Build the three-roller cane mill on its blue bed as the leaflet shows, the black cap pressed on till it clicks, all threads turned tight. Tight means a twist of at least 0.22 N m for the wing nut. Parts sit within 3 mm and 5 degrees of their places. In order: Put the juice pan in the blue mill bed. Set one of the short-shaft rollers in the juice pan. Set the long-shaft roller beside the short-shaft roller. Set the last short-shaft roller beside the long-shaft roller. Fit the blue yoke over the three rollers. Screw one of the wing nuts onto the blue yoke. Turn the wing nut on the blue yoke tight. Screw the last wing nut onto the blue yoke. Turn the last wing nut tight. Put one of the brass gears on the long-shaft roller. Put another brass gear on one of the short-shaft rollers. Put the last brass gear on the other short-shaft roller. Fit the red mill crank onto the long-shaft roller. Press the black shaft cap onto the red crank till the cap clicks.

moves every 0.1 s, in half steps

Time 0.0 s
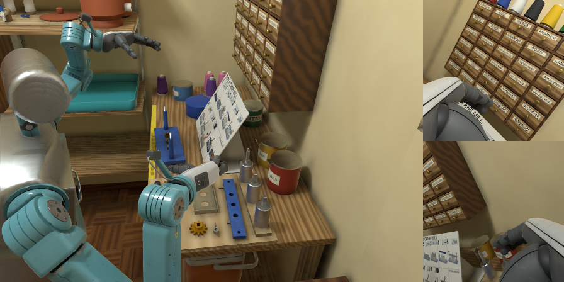C532 R491617407475540588596498528096t515488623i521606624m504606625e470668334 L448574499586528457455503411096t515512623i521394624m504394625e371614541

hold
B499499494
B496496480
B492493462
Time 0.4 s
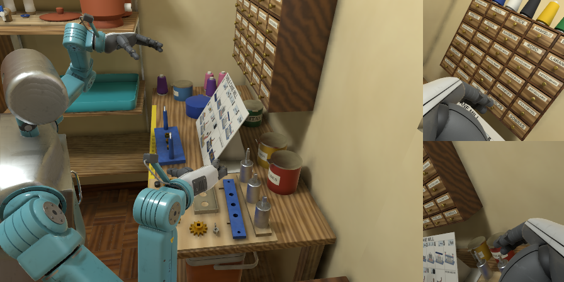C532 R490617402479540589597498524096t515488623i521606624m504606625e468668331 L451574495584528454451503413096t515512623i521394624m504394625e374614540

B489491448
B487490442
B488490445
B490492455
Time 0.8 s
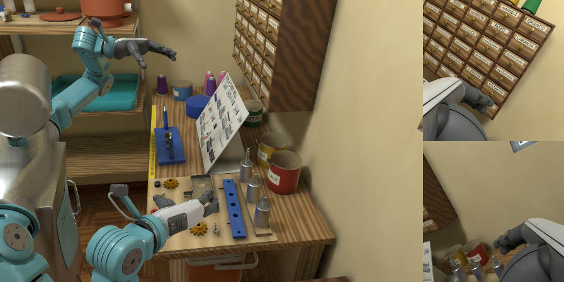C532 R485617375494540592600498508096t515488623i521606624m504606625e452668310 L462573473575528441437503422096t515512623i521394624m504394625e393614532

B494495471
hold
hold
hold
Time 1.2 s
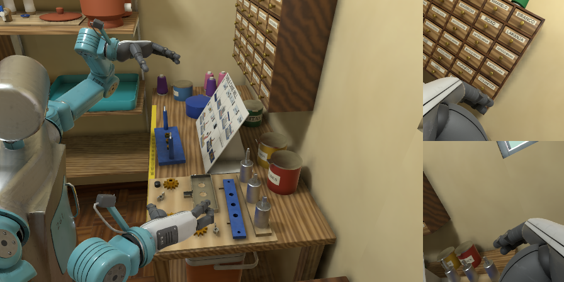C532 R484617370497540592600498504096t515488623i521606624m504606625e446668304 L464574469573528438435503424096t515512623i521394624m504394625e399614529

hold
hold
hold
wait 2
L509508497505500502500
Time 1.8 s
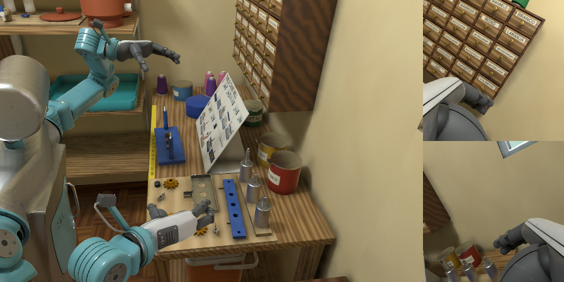C532 R484617370497540592600498504096t515488623i521606624m504606625e446668304 L464574469573528438435503424096t515512623i521394624m504394625e399614529

L528528495515502506500
L549554487525504510500
L567584481537504515500e525514491
L579610477551508518500e531518487
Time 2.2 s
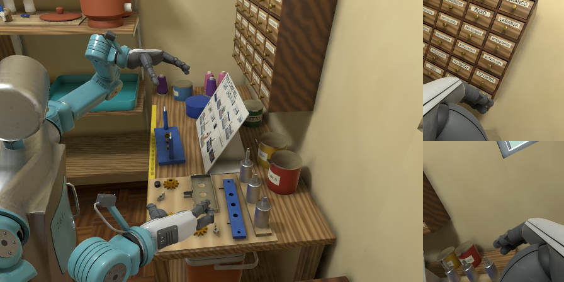C532 R484617370497540592600498504096t515488623i521606624m504606625e446668304 L473585467570543443433511427096t515512623i521394624m504394625e403615527

L581634472560512521500e538522482
L575656467567516523500e543530479
L564670465571522522500e539534478
L547672465571526522500e536534477
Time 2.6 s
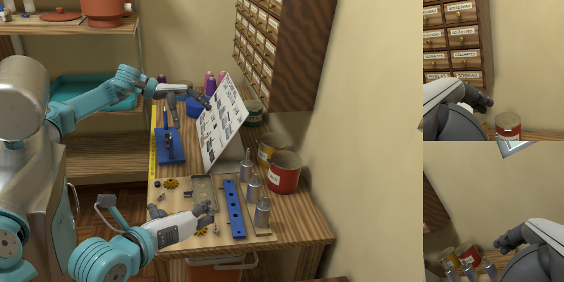C532 R484617370497540592600498504096t515488623i521606624m504606625e447668304 L488617462554576463422529445096t515512623i521394624m504394625e411621523

L531666468569528521500e533534478
L518650473562528519500e527532480
L505624479550526516500e521526482
L499590484537522510500e513520489
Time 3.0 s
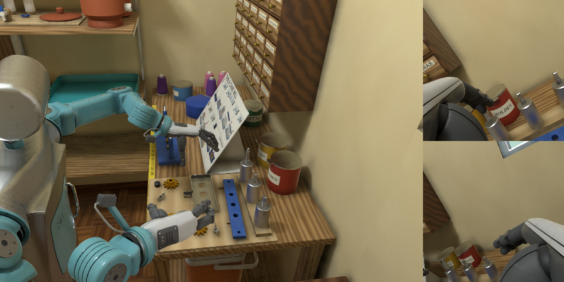C532 R484617370497540592600498504096t515488623i521606624m504606625e446668304 L492648457537592492409535476096t515512623i521394624m504394625e417628519

L497556491523514507500
L499526496
L500506500503502501500
hold
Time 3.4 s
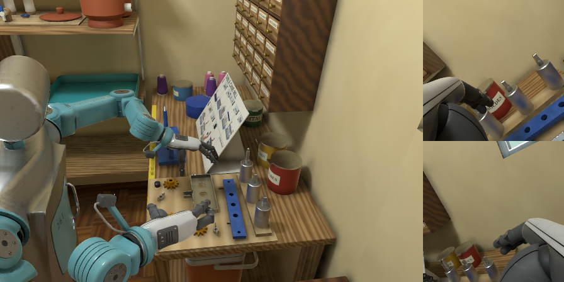C532 R484617370497540592600498504096t515488623i521606624m504606625e447668304 L491656456534594500407534486096t515512623i521394624m504394625e418630518

hold
L500500500
L502506499501498504500t500497501i500503501m500504500
L509524497509498514500t500494502i500504501m500502500
L517538494516498522500t500499500i500501500m500501500
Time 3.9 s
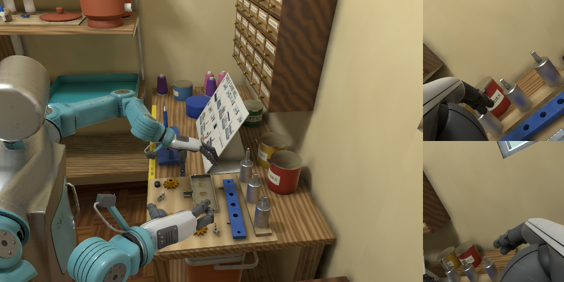C532 R484617370497540592600498504096t515488623i521606624m504606625e447668304 L492658457530595502406530486096t515510624i521397625m504396625e420629517

L521546493521498529500t500499500i500501500m500501500
L521548493521496531500
L519548493524496532500
L514550493521498529500m500501500
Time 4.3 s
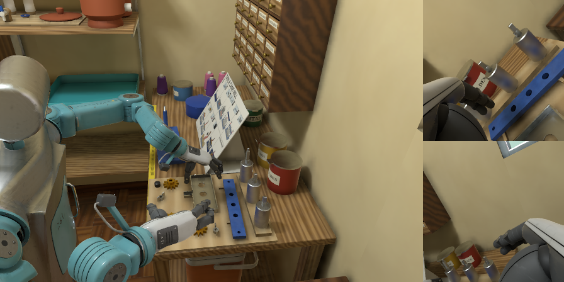C532 R484617370497540592600498504096t515488623i521606624m504606625e447668304 L495668456509598517402511487096t515509624i521398625m504397625e430629508

L509552495517498524500e529502462
L506548498512498515500e520502472
L504526499e508504487
L500508500501500502500
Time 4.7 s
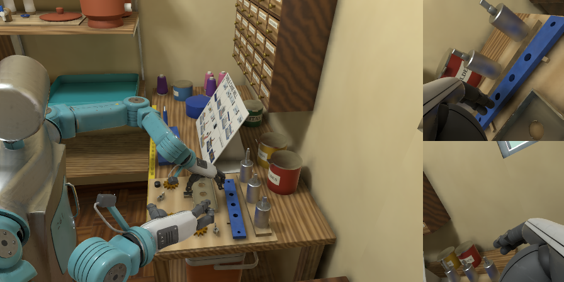C532 R484617370497540592600498504096t515488623i521606624m504606625e446668304 L496676455497597526401500486096t515509624i521398625m504397625e434630502

hold
L500500500500500500500
Lt500497500i500503500m500502500
L502514499t500496501i500503501m500501500
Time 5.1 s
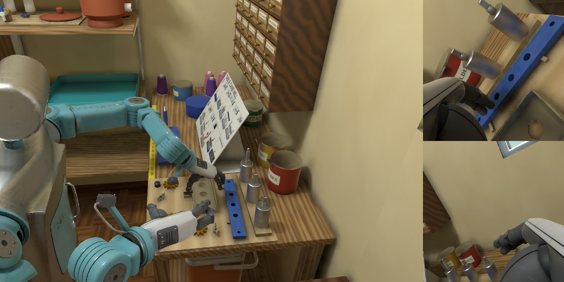C532 R484617370497540592600498504096t515488623i521606624m504606625e446668304 L496677455496597526401500486093t515507624i521400625m504398625e434630502

L500530500t500491502i500506501m500503500
L500542500t500499500i500501500m500501500
L500544500t500495500i500503500m500502500
L500536500t500503499i500499499
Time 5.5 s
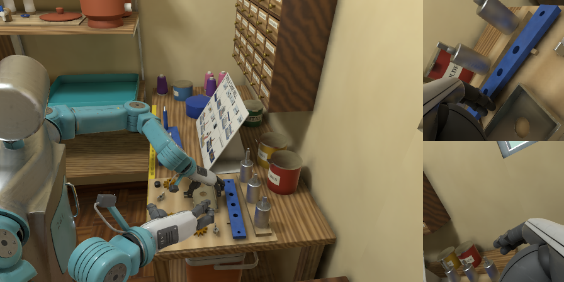C532 R484617370497540592600498504096t515488623i521606624m504606625e446668304 L496685455496597526401500486085t516501625i521403626m504400625e433634501

L500526500t500497499i500505499m500507500
L500514500t500497500i500509500m500512500
Lt500496500i500505500
Lt500499500i500501500m500505500
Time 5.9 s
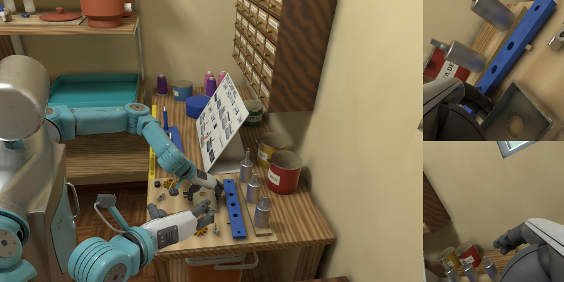C532 R484617370497540592600498504096t515488623i521606624m504606625e446668304 L496687455496597526401500486077t516501624i521408625m504409625e433636501

Lt500487501i500507501m500501500
Lt501474500i500515500m500505500
Lt501464497i499522499m500510499
hold
L500492500i499522499m500511499
L500474500t502466497
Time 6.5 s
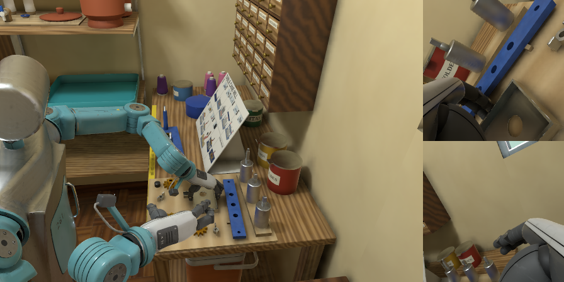C532 R484617370497540592600498504096t515488623i521606624m504606625e446668304 L496687455496597526401500486074t515498625i521409625m504409625e433636501

L501452502
L501430502e506462504
L498416507502500499500e505452507
L493402515502498499500e498448513
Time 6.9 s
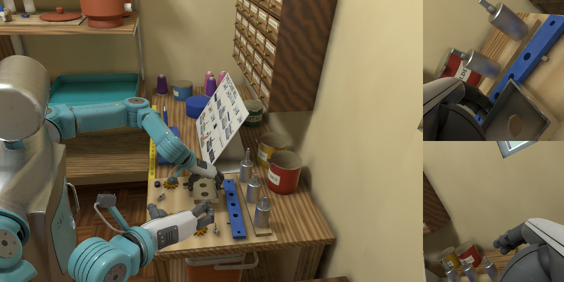C532 R484617370497540592600498504096t515488623i521606624m504606625e447668304 L496674456497597526401500486074t515498625i521409625m504409625e434629502

L485398529e488448521
L479400543e477450531
L474410558503498501500
L467424571503496501500
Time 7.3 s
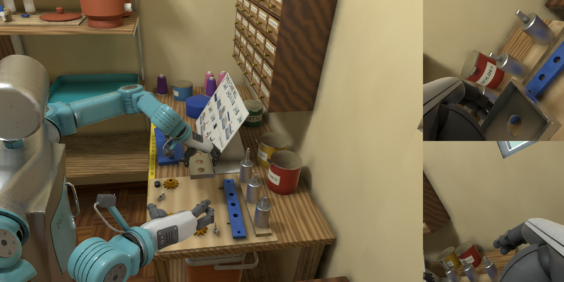C532 R484617370497540592600498504096t515488623i521606624m504606625e446668304 L493656463497597526401501485074t516498625i521409625m504409625e429619509

L462438581
L458450591502498499500
L455462596502498499500
L454474599503496501500
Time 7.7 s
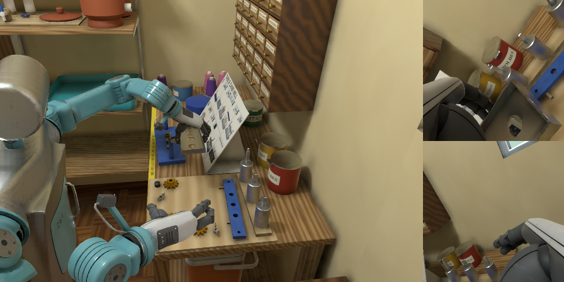C532 R484617370497540592600498504096t515488623i521606624m504606625e446668305 L484644480497596527401501483074t516498625i521409625m504409625e416616520

L454484599e414496551
L452494599e406500547
L452500599502496499500e406502539
L452506599
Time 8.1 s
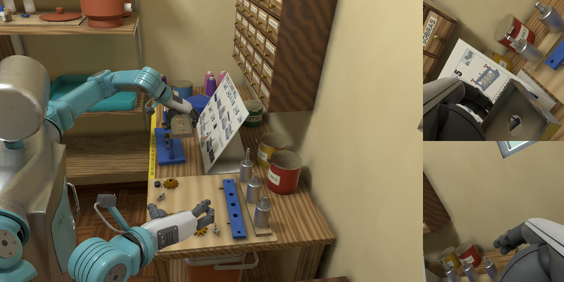C532 R484617370497540592600498504096t515488623i521606624m504606625e447668304 L473642503496596528402501481074t516498625i521409625m504409625e397616530

L454512601503496501500
L454518601
L455524596
L456528592502498499500
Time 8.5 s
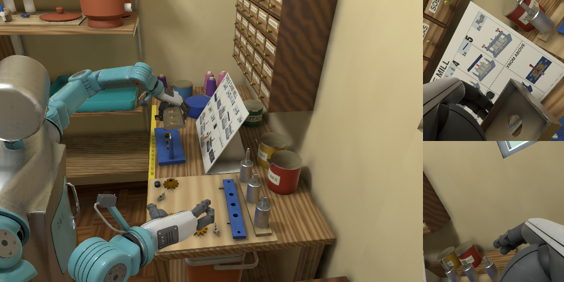C532 R484617370497540592600498504096t515488623i521606624m504606625e446668304 L463646523495596528402501480074t516498625i521409625m504409625e377618533

L463532576
L475534551
L488542525
L495558510
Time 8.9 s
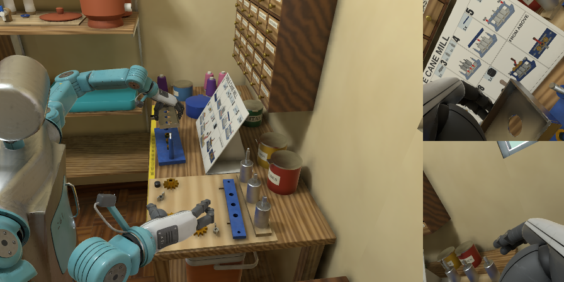C532 R484617370497540592600498504096t515488623i521606624m504606625e446668304 L457652534495596529402501479074t516498625i521409625m504409625e366619533

L498576501
L499584498
L499580498
L500570500
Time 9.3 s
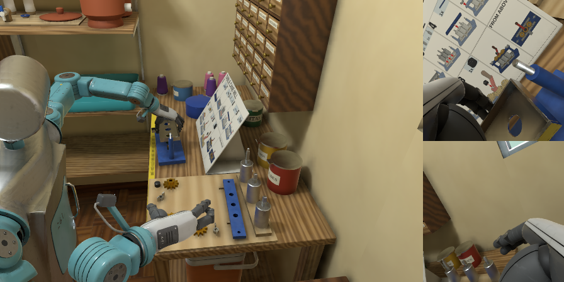C532 R484617370497540592600498504096t515488623i521606624m504606625e446668304 L457670535495596529402501479074t516498625i521409625m504409625e365621533

L500552500
L500526500
hold
hold
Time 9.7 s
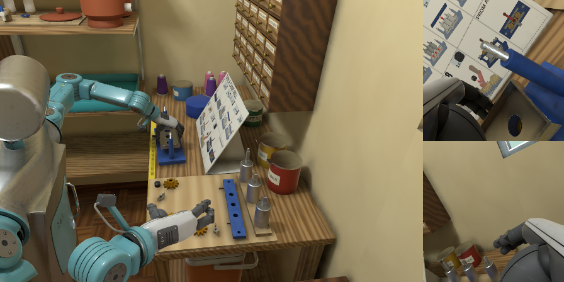C532 R484617370497540592600498504096t515488623i521606624m504606625e446668304 L457676535495596529402501479074t516498625i521409625m504409625e365621533

L501500497501498502500
L501504497501498504500
L501512497
L499520498
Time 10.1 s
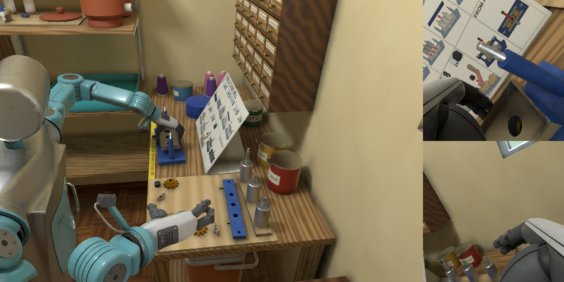C532 R484617370497540592600498504096t515488623i521606624m504606625e446668304 L457678535493595529402500478074t516498625i521409625m504409625e366622533

L499522498
L500518500
L500516500
L500514500
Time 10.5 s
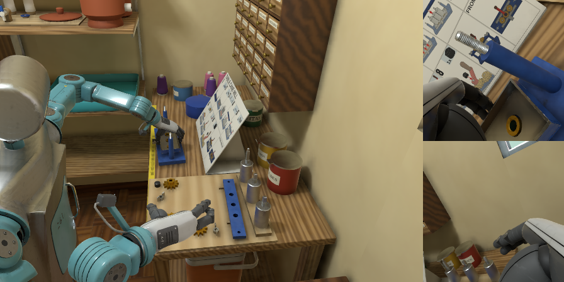C532 R484617370497540592600498504096t515488623i521606624m504606625e446668304 L457682535493595529402500478074t516498625i521409625m504409625e367623533

L500512500
L500508500t500466497
hold
hold
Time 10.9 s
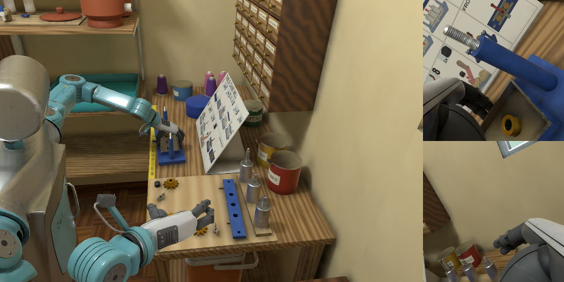C532 R484617370497540592600498504096t515488623i521606624m504606625e446668304 L457684535493595529402500478074t515498625i521409625m504409625e367623533

Lt501470498i500519500
L500502500t500482500i501511502m501507500
Lt500494502i502498502m501499501
Lt501504501i502491500m502491500
Lt501509499i502487498m502488499
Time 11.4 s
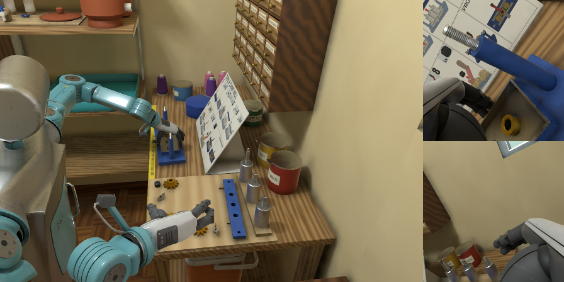C532 R484617370497540592600498504096t515488623i521606624m504606625e446668304 L457684535493595529402500478082t515500626i523403627m505403626e367623533

Lt501510498m502488499
Lt500510497i501494498
Lm500497500
Lt500504499
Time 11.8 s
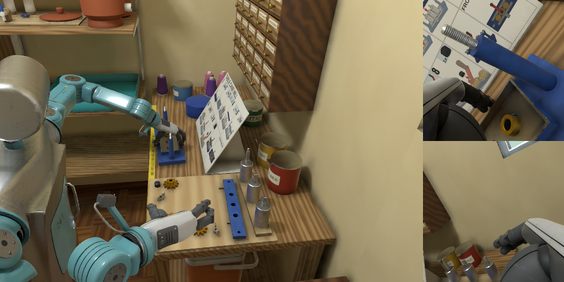C532 R484617370497540592600498504096t515488623i521606624m504606625e446668304 L457684535493595529402500478096t516511623i524398625m507394625e367623533

hold
hold
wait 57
L500474500500502500500t500490502i500502500m500505500
L502444499500504500500t500484502i500508500m500510500
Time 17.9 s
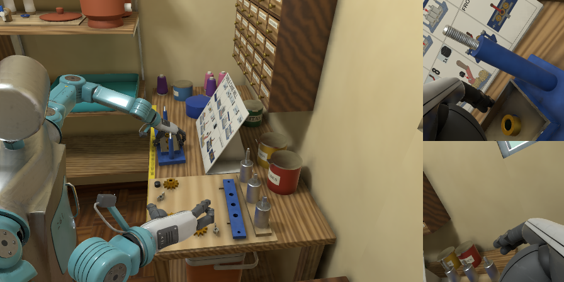C532 R484617370497540592600498504096t515488623i521606624m504606625e446668304 L457684535493595529402500478096t515512623i524398625m506394625e367623533

L506416492501510496500t500484501i500509499m500512500
L511400483499516490500t500488500i500506499m500512500
L522394473497522484500t499496500i500507499m500512500
L532400465496524482500t499496500i500504500m500505500
